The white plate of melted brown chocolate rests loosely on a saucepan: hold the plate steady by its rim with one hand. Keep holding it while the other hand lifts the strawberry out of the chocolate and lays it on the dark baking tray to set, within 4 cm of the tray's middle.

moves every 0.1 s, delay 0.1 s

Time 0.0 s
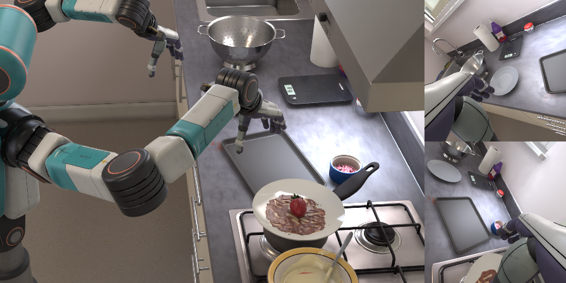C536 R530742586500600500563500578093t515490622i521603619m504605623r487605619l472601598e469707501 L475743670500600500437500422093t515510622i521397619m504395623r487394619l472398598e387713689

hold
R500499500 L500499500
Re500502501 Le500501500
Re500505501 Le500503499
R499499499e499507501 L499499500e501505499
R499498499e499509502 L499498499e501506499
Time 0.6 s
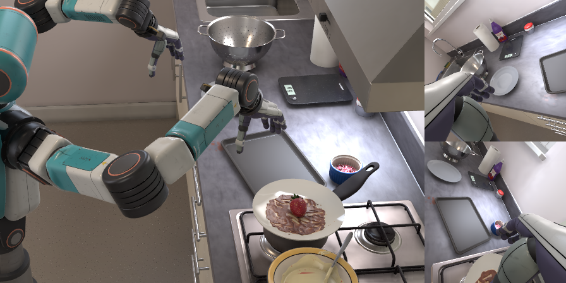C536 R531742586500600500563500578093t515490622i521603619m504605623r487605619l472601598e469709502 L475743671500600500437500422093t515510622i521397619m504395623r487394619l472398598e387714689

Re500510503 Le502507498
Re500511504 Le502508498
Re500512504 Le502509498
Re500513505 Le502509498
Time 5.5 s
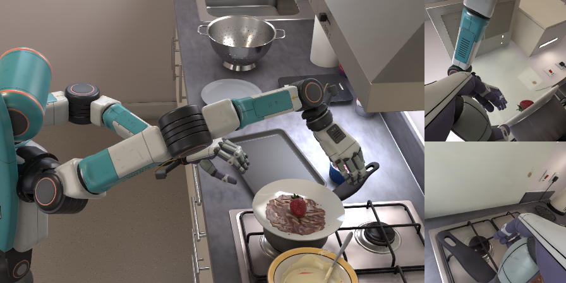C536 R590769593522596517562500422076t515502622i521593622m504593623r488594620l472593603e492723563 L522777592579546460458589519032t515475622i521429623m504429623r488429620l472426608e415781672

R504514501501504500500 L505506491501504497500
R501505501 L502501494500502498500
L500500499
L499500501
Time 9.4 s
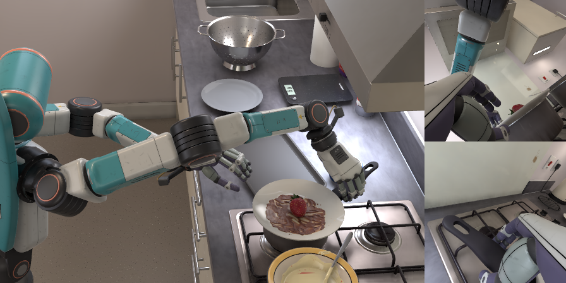C536 R594785595522596516559500419040t515520622i521577623m504573623r488572620l472574608e496731567 L523778590579544457462590521032t515475622i521429623m504429623r488429620l472426608e415787669

Rt500505500m500496500l500496500
Rt500509498i500495500m500498500r500497499l501500500
Rt502526491i499485498m500493498r500495499l500501500
Rt505541480i499476495m500487495r500493498
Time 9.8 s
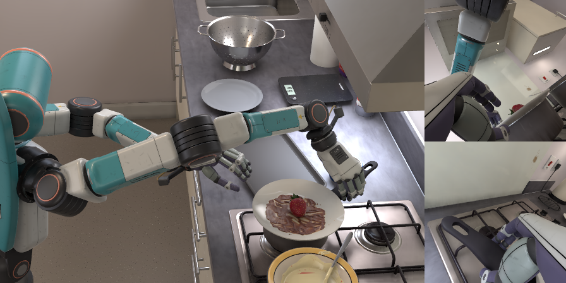C536 R594785596522596516559500419035t515523622i521575623m504572623r488572620l473571608e496731567 L523778590579544457462590521032t515475622i521429623m504429623r488429620l472426608e415787669

R499499500500504500500t506543477i499477494m500485494r500492498
R497498501500509500500t506543477i500475493m501483494l500499500
R495497503500512500500l500497500
R493497504501512500500m501484495r501492498l501495500 L499499500
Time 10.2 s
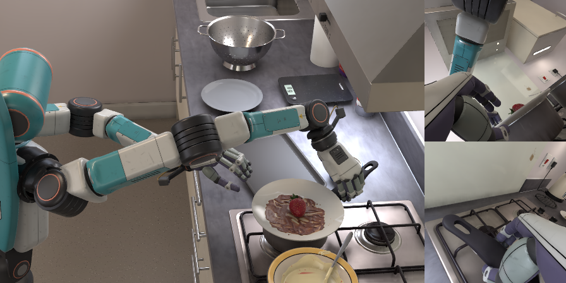C536 R594786596523596513553499415026t514528621i522569622m504569622r487572619l472573608e496732571 L523778590579544457462590521032t515475622i521429623m504429623r488429620l472426608e415787669

R493497504501509500500i498480494m500485495l500494500
R493498503i498482495m499486495e502502502
R493498503e502502496
R494498502501500501500t512542477i498484496l499491500e500499496
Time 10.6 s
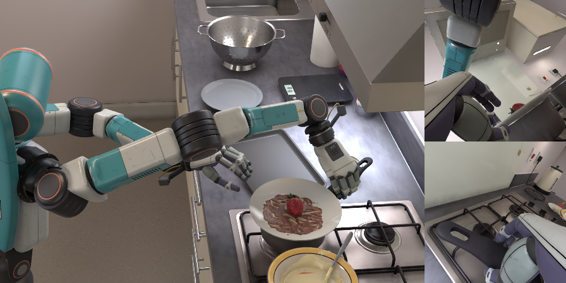C536 R592786598525596511545498411024t511527621i522566622m504568622r488573619l473575607e497733572 L523778590579544457462590521032t515475622i521429623m504429623r488429620l472426608e416787669

R495497501
hold
Rt513542477i499482495l499490500
hold
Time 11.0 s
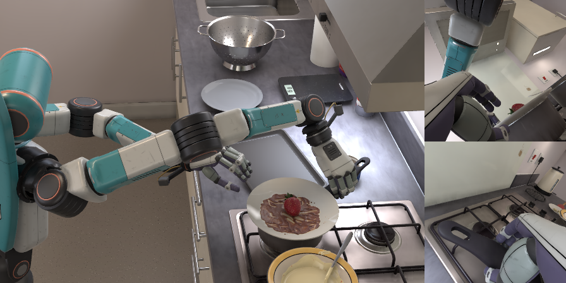C536 R591786598525596511547498412025t511527621i521567622m504568622r487572619l472575607e496732572 L523778589579544457462590521032t515475622i521429623m504429623r488429620l472426608e416787669

hold
R497497503502503501500
R497497504502505501500
R497498503t508537479m501490496r500492498l500489500
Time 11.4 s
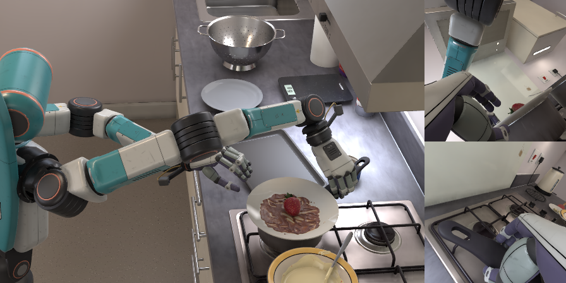C536 R591786598524596511546499411015t517534619i521565622m504564621r488570619l471575607e496732573 L523778590579544457462590521032t515475622i521429623m504429623r488429620l472426608e415787669

R497498501t507532483l501488500
hold
Rt505531484i500484495l502489500
hold
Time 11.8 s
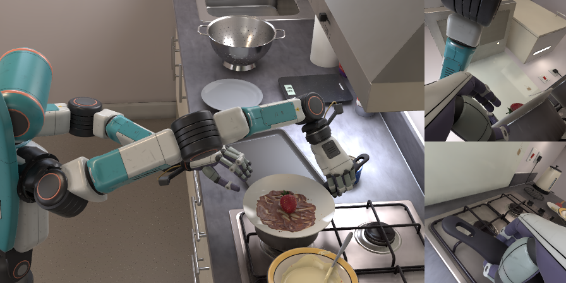C536 R590785599524596511545499411014t518534618i521565622m504563621r487569618l471574608e496732573 L523778590579544457462590521032t515475622i521429623m504429623r488429620l472426608e415787669

hold
R499500501t502517494i499492498m500496499r500497499l501495500
R499501501t500501500i499500500m500501500r500501500l499500500
R499501501t500500499i499501500
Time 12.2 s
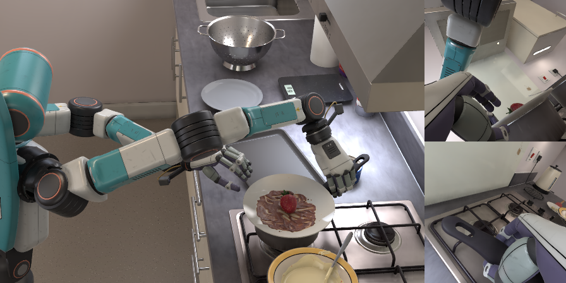C536 R590786599524596511545499410016t518533619i521565622m504564621r487569618l471575608e496733573 L523778590579544457462590521032t515475622i521429623m504429623r488429620l472426608e415787669

R499500500t501501499i500501500l499500500
R500499499t501502499i500501500m500501500r500501500l500501500
R499496498t501501499i500501500
R497489497t501497499i500505500m500506500r500505500l500503500
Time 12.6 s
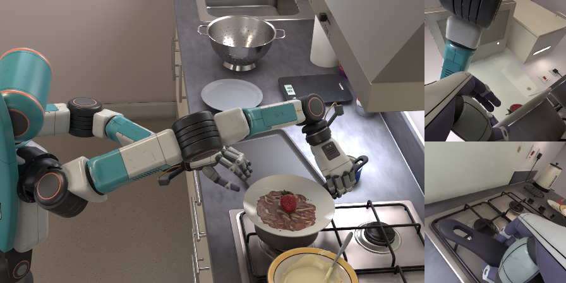C536 R590787599524596511543500410021t518530619i521567622m504565621r487571618l471577607e497733574 L523778590579544457462590521032t515475622i521429623m504429623r488429620l472426608e415787669

R494482496500500500500t499489502i500513501m500513501r500511500l501507498
R490473494500498500500t498483503i500520501m500519501r501515501l501509498e497488484
R487466492499496500500t497479502i500518501m500521500r501518500l501509498e495485478
R486467492498491501500t498482500i500513499m500517500l500508497
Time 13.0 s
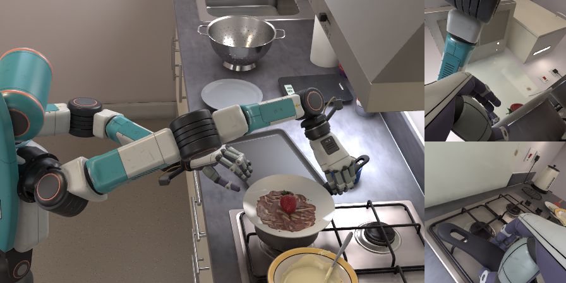C536 R588778598524596512545500411051t517516622i521583623m504581622r488584619l472584606e495728568 L523778590579544457462590521032t515475622i521429623m504429623r488429620l472426608e415787669

R487473493497486502500i500509498m500510500r500509500l500508497
R488478492497483502500t500496500i500505499m500503501r500503500
R487481490497483502500i500502500r500500501l500503499
R486483489496483502500i500499500
